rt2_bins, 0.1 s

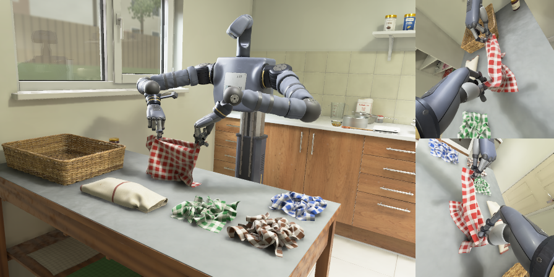R 542 -115 186, 0 0 -100, 57 82 0, 0, tips 10 50 120, 21 38 121, 6 63 124, -10 42 56, -22 42 51. L 541 122 186, -1 0 -100, -43 91 0, 0, tips 18 -64 118, 24 -70 125, 5 -35 116, -10 -42 56, -22 -42 51. Base. Camera 1525 810 463, -81 -55 -21, -57 82 4

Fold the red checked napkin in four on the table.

0 134 128 124 128 128 128 254 128 128 128 128 128 128 128 128 128 128 128 128 128 128 128 134 128 124 128 128 128 255 128 128 128 128 128 128 128 128 128 128 128 128 128 128 128 128 128 128
